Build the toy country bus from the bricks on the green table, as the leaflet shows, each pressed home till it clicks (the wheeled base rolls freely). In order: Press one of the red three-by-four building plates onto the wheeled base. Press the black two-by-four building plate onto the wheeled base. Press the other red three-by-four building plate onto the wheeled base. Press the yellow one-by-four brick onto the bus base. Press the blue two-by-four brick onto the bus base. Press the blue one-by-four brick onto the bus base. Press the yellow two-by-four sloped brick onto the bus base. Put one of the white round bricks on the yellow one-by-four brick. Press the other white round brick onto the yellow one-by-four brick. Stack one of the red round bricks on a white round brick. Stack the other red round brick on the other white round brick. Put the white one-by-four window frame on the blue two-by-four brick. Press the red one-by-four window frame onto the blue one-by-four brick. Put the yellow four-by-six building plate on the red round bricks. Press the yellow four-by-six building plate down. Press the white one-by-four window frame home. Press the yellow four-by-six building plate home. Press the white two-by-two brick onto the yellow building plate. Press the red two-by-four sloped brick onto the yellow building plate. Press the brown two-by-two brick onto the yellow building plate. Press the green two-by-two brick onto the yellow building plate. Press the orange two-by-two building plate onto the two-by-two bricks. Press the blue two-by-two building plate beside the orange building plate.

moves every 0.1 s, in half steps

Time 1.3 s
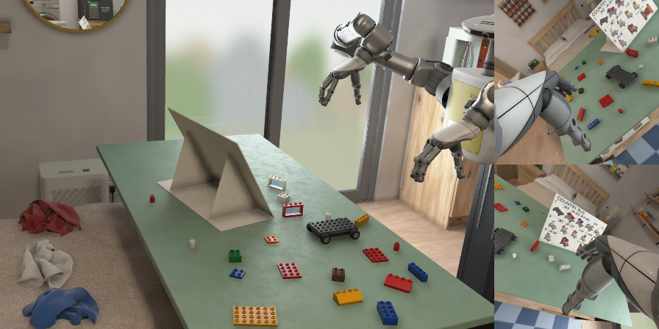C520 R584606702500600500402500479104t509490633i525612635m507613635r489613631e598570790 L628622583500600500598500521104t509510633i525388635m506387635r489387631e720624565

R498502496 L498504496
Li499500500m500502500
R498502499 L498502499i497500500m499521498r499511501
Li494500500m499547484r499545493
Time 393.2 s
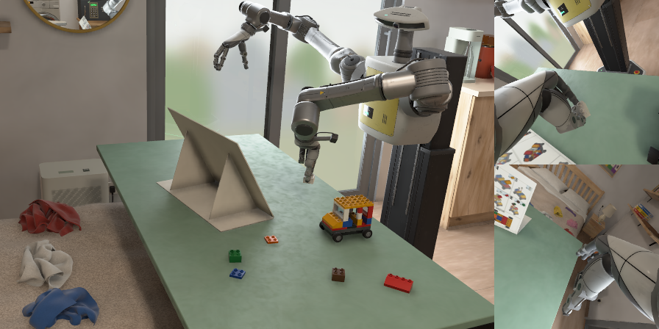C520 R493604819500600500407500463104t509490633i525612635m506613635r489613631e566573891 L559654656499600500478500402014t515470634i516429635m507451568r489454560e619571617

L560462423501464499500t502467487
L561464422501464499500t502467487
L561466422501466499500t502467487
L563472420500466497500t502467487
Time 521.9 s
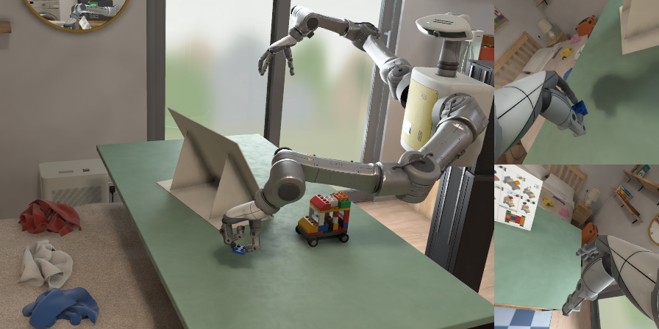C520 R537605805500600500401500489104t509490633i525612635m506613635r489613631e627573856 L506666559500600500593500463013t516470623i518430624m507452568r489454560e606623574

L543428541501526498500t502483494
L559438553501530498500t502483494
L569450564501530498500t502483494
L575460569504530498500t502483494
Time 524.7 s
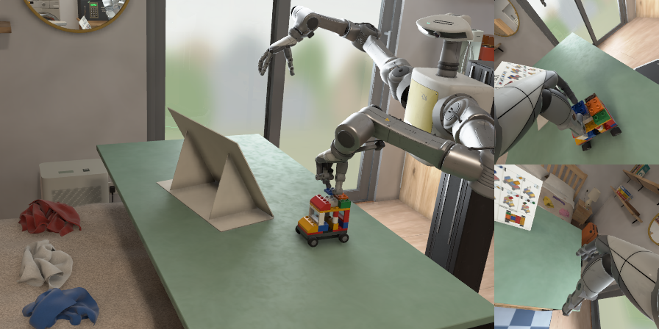C520 R537605805500600500401500489104t509490633i525612635m506613635r489613631e626574855 L568650615502600500535500406013t516470623i518430624m507452568r489454560e646611554

L493512496502498501500
L491520492504494500500
L491518492
L493512496
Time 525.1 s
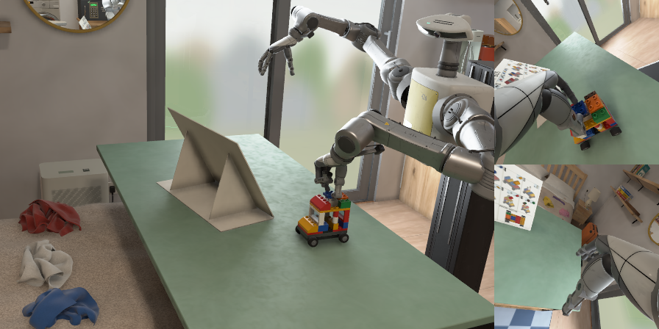C520 R538605805500600500401500489104t509490633i525612635m506613635r489613631e626574855 L567652615502600502537501407013t516470623i518430624m507452568r489454560e647612554

L498508499
L502506501
hold
L498506499
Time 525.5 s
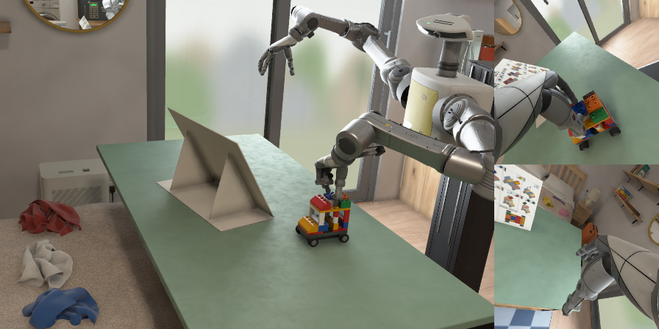C520 R538605805500600500401500489104t509490633i525612635m506613635r489613631e626574855 L568653615502600502537501407013t516470623i518430624m507452568r489454560e648612554

L496506495
L496504495
L495504497
L496504500
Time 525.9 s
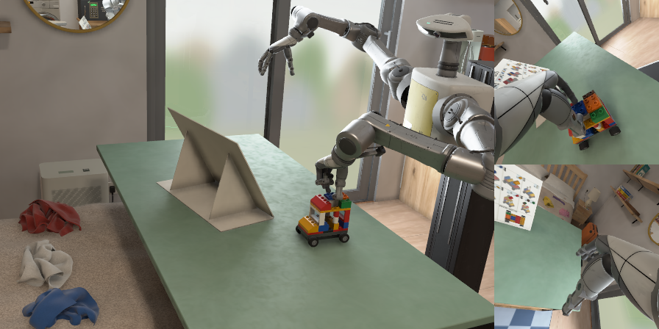C520 R537605805500600500401500489104t509490633i525612635m506613635r489613631e626574855 L568653615502600502537501407013t516470623i518430624m507452568r489454560e648612554

L494504501
L494504501
L494506499t503483494i502515494
L495508497
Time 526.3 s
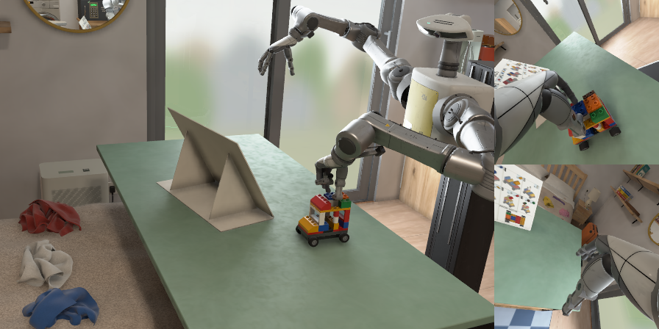C520 R538605805500600500401500489104t509490633i525612635m506613635r489613631e626574855 L568654615502600502537501407013t516470623i518430624m507452568r489454560e647613554

hold
hold
hold
hold
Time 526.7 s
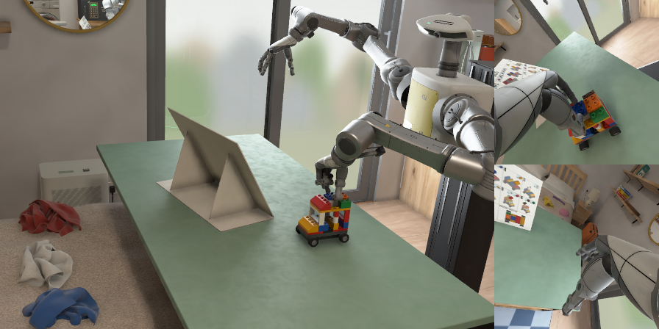C520 R538605805500600500401500489104t509490633i525612635m506613635r489613631e626574855 L568654615502600502537501407013t516470622i518430624m507452568r489454560e647613554

hold
L497512498t503480493i503518493
L497516498t504478491i504520491
L497522498t504477491
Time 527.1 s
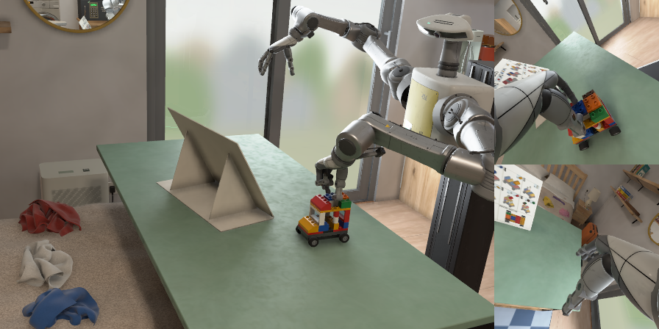C520 R538605805500600500401500489104t509490633i525612635m506613635r489613631e626574855 L568654615501600502537501407013t516470622i518430624m507452568r489454560e648613554

L495526497t503478492i503521490
L494528499t503478492
L495528497t502478493i503522489
Lt502477493
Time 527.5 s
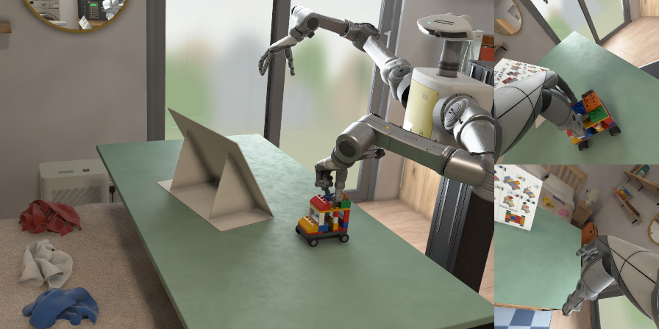C520 R538605806500600500401500489104t509490633i525612635m506613635r489613631e626574855 L567655615501600502537502407014t516471621i518430623m507452568r489454560e648614554

Lt502477493i504521490
Lt502477494
Lt502477494
L498516496t502477494
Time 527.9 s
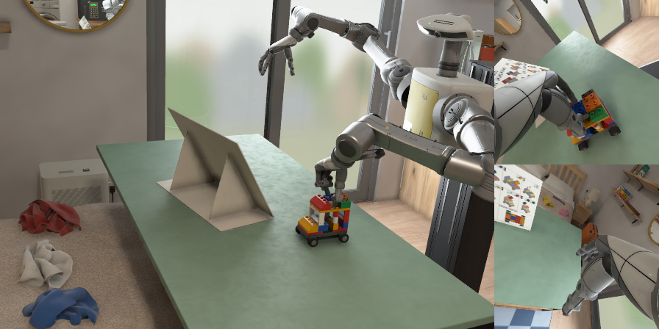C520 R538605806500600500401500489104t509490633i525612635m506613635r489613631e626574855 L567655615501600502538501407014t516471621i518430623m507452568r489454560e647614554

L498510496t502477494
L497506498t502477493
L497504498t502478493
Lt502478493
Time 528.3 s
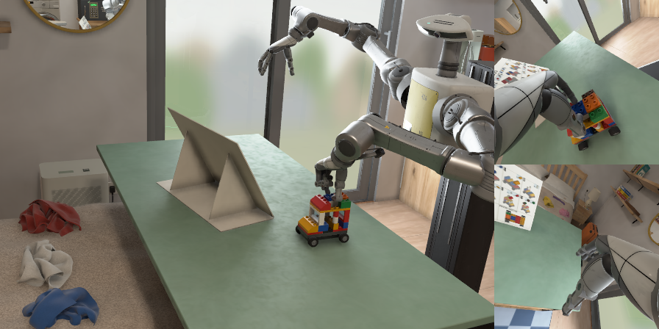C520 R537605805500600500401500489104t509490633i525612635m506613635r489613631e626574855 L568655615502600502537501407013t516470622i518430623m507452568r489454560e647613554

Lt502478493
Lt502478493
Lt502478492
Lt502478492
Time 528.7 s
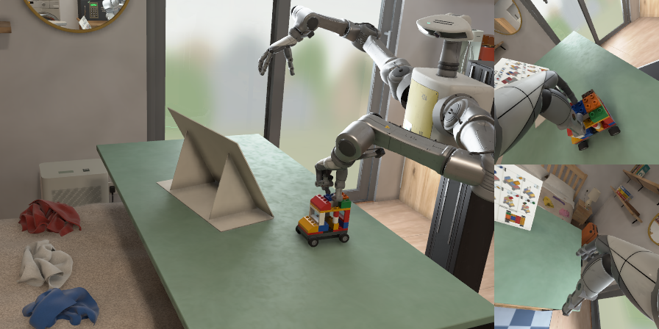C520 R538605805500600500401500489104t509490633i525612635m506613635r489613631e626574855 L568655615502600502537501407013t516470622i518430623m507452568r489454560e648613554

Lt502478492
Lt502478492
Lt501485495i503516493
L495504497t500495499i501505499
Lt500501500i500499500
hold
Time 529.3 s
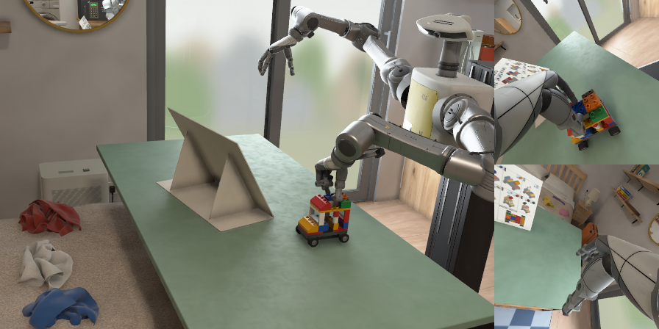C520 R538605805500600500401500489104t509490633i525612635m506613635r489613631e626574855 L568655615502600502537501407013t516470622i518430624m507452568r489454560e648613554

L497502498t500502500i500499500
Li500498500
L497500498t499504500i499496500
L494490499t499507500i499493500m500501504r500501504
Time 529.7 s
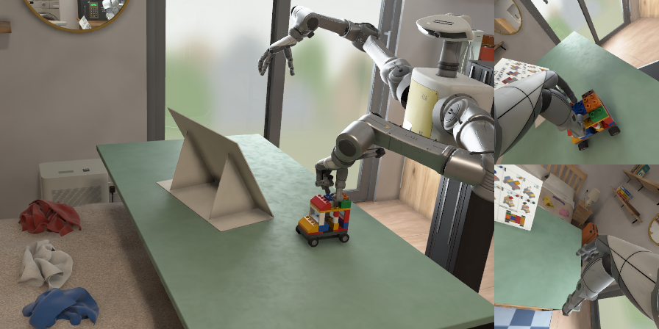C520 R538605805500600500401500489104t509490633i525612635m506613635r489613631e626574855 L568654615502600502537501407017t516472622i518427623m507452568r489454560e648613554

L493478496t499509500i499491500m500501506r500501506
L489464491t498510503i499490503m500500506r500501506
L484458483t498510506i500490506m500500507r500501506
L472466466t498507506i499492506m500500506r500502505
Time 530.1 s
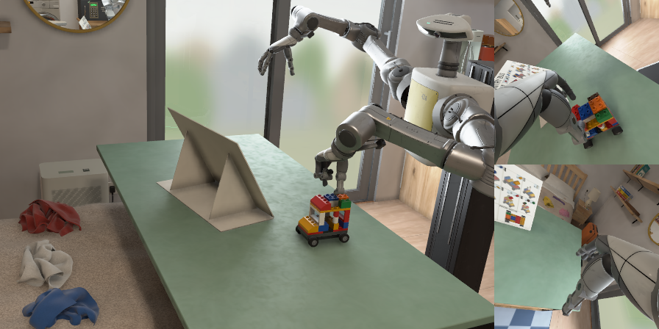C520 R538605805500600500401500489104t509490633i525612635m506613635r489613631e626574855 L567647613502600502537501407035t514485626i516414627m507453576r489455568e647610554

L463482454i500496503
L465492457m500500502
L475498468t500501500
L485500482t500500499
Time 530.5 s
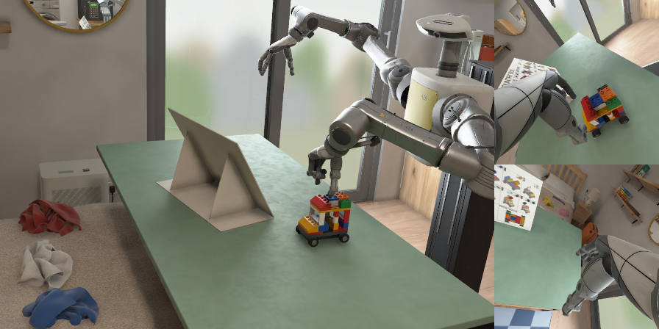C520 R537605805500600500401500489104t509490633i525612635m506613635r489613631e626574855 L561644605502600502537502407040t513488629i516410630m507453580r489457571e643611555

hold
hold
L496502500
hold
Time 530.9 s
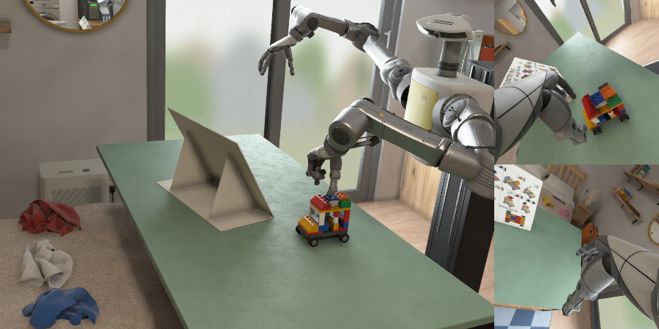C520 R538605805500600500401500489104t509490633i525612635m506613635r489613631e626574855 L560644605502600502537501407040t513488628i516410630m507453580r489457571e643611555

hold
hold
L497502498
L501492503
L508478510
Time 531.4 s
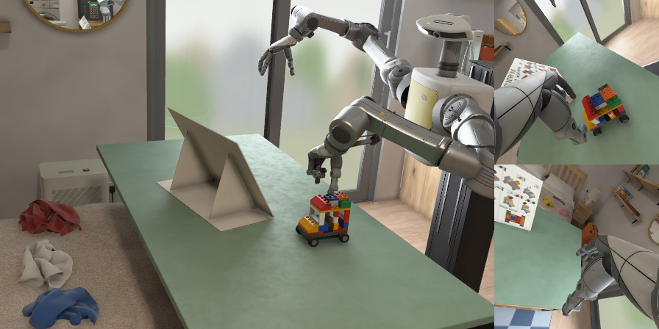C520 R537605805500600500401500489104t509490633i525612635m506613635r489613631e626574855 L561642605502600502538501407040t513488628i516410630m507453580r489457571e643610555

L521464523
L536456534
L545450544
L550446549
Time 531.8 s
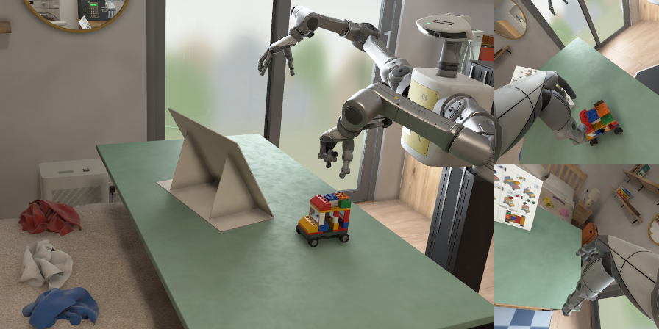C520 R538605805500600500401500489104t509490633i525612635m506613635r489613631e626574855 L570632613501600502538501407040t513488628i516410630m507453580r489457571e647603554

L546448547
L541454544503500499500
L530464535
L519474526e552428506
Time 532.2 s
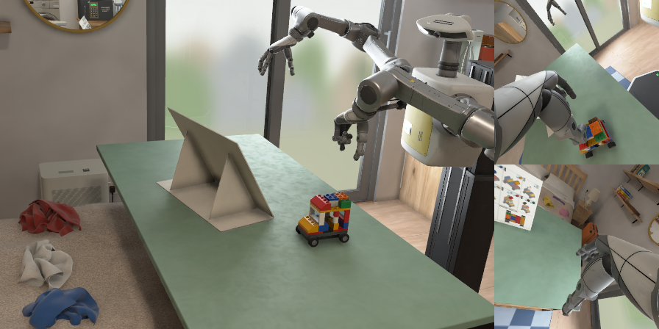C520 R538605805500600500401500489104t509490633i525612635m506613635r489613631e626574855 L579622622501600502538501407040t513488628i516410630m507453580r489457571e653594554

L506486513e549442504
hold
hold
hold
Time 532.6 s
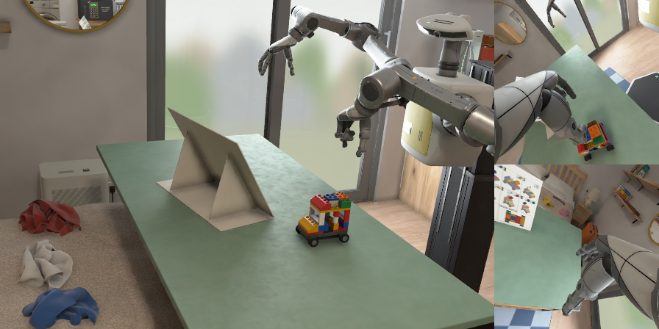C520 R537605805500600500401500489104t509490633i525612635m506613635r489613631e626574856 L580621623501600502537502407040t513488628i516410630m507453580r489457571e653592554

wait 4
L493500500
hold
hold
hold
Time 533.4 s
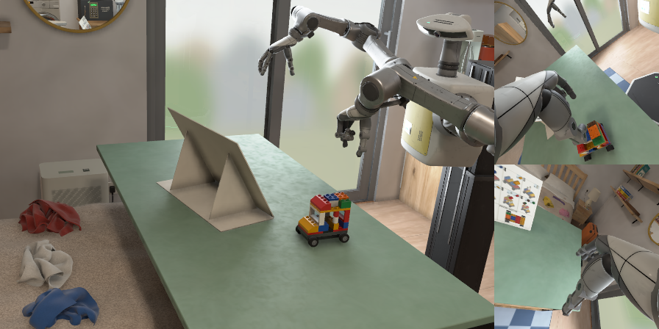C520 R538605805500600500401500489104t509490633i525612635m506613635r489613631e626574855 L581621623501600502537502407040t513488628i516410630m507453580r489457571e654592554

hold
hold
hold
hold
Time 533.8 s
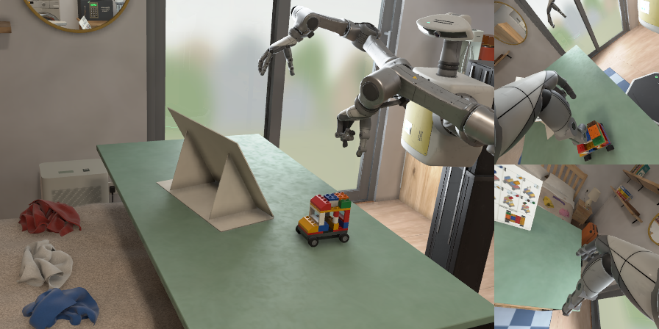C520 R537605805500600500401500489104t509490633i525612635m506613635r489613631e626574855 L581621623501600502537502407040t513488628i516410630m507453580r489457571e654592554

hold
hold
hold
hold
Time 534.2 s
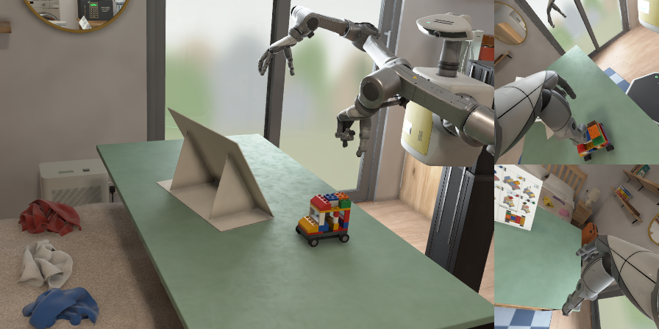C520 R538605805500600500401500489104t509490633i525612635m506613635r489613631e626574855 L581621623501600502537502407040t513488628i516410630m507453580r489457571e654592554

done
